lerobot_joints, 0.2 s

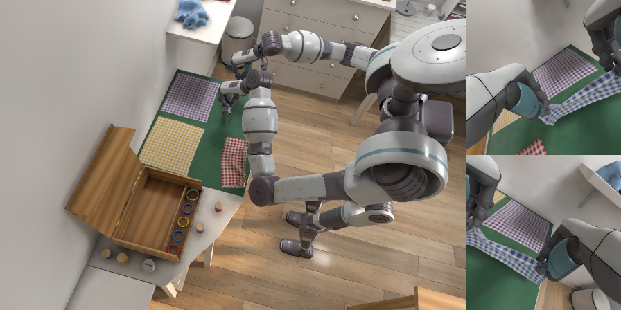R joints 29 52 -15 117 37 -73 32, 636 -365 140, 0 0 -100, 100 0 0, 0, tips 21 41 153, 30 59 154, 6 58 154. L joints 56 3 -58 102 3 -100 59, 632 -186 142, 0 0 -100, -100 -1 0, 0, tips 21 -48 154, 29 -65 155, 6 -59 154. Torso joints 522. Base. Camera 440 741 1328, 7 -49 -87, -95 -29 9
{"right_j1.pos": 28.7, "right_j2.pos": 52.4, "right_j3.pos": -15.2, "right_j4.pos": 116.9, "right_j5.pos": 37.2, "right_j6.pos": -73.5, "right_j7.pos": 31.7, "right_grip.pos": 0, "right_thumb_x.pos": 21.3, "right_thumb_y.pos": 40.5, "right_thumb_z.pos": 152.9, "right_index_x.pos": 29.7, "right_index_y.pos": 59.0, "right_index_z.pos": 153.6, "right_middle_x.pos": 5.8, "right_middle_y.pos": 58.4, "right_middle_z.pos": 153.8, "left_j1.pos": 55.7, "left_j2.pos": 3.4, "left_j3.pos": -57.8, "left_j4.pos": 102.2, "left_j5.pos": 3.2, "left_j6.pos": -100.2, "left_j7.pos": 58.7, "left_grip.pos": 0, "left_thumb_x.pos": 21.0, "left_thumb_y.pos": -47.8, "left_thumb_z.pos": 154.4, "left_index_x.pos": 29.3, "left_index_y.pos": -65.3, "left_index_z.pos": 155.2, "left_middle_x.pos": 5.7, "left_middle_y.pos": -58.8, "left_middle_z.pos": 153.5, "t1.pos": 521.6, "forward.pos": 0.0, "left.pos": 0.0, "turn_left.pos": 0.0}

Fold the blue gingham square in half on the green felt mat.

{"right_j1.pos": 29.5, "right_j2.pos": 52.5, "right_j3.pos": -15.2, "right_j4.pos": 116.7, "right_j5.pos": 38.0, "right_j6.pos": -73.8, "right_j7.pos": 31.1, "right_grip.pos": 0, "right_thumb_x.pos": 22.3, "right_thumb_y.pos": 47.6, "right_thumb_z.pos": 151.1, "right_index_x.pos": 29.3, "right_index_y.pos": 54.4, "right_index_z.pos": 152.6, "right_middle_x.pos": 5.9, "right_middle_y.pos": 57.3, "right_middle_z.pos": 153.3, "left_j1.pos": 56.1, "left_j2.pos": 3.2, "left_j3.pos": -57.4, "left_j4.pos": 102.2, "left_j5.pos": 3.6, "left_j6.pos": -100.6, "left_j7.pos": 58.6, "left_grip.pos": 0, "left_thumb_x.pos": 22.6, "left_thumb_y.pos": -59.6, "left_thumb_z.pos": 150.9, "left_index_x.pos": 29.0, "left_index_y.pos": -57.7, "left_index_z.pos": 152.5, "left_middle_x.pos": 5.8, "left_middle_y.pos": -57.6, "left_middle_z.pos": 152.8, "t1.pos": 521.6, "forward.pos": 0.0, "left.pos": 0.1, "turn_left.pos": 0.0}
